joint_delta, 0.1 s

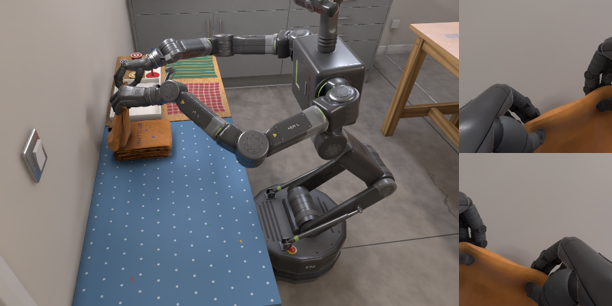R joints 86 26 -67 74 39 -41 56, 746 -67 1031, 47 38 -79, 85 3 52, 4, tips 16 40 123, 21 59 125, 4 60 125, -13 56 122, -28 57 109. L joints 82 20 -59 73 32 -47 55, 745 42 1030, 48 -37 -79, -85 1 -52, 4, tips 16 -40 123, 21 -58 125, 4 -59 124, -13 -55 122, -27 -56 109. Torso joints 224. Base. Camera 546 1095 1714, -12 -74 -66, -99 15 2

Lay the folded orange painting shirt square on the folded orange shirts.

R487513505534479489520496t501515494i499489496m500497499r500500500l500501500 L487512503534488487514496t501486494i499510496m500504498r500501500l500500500 B500500500
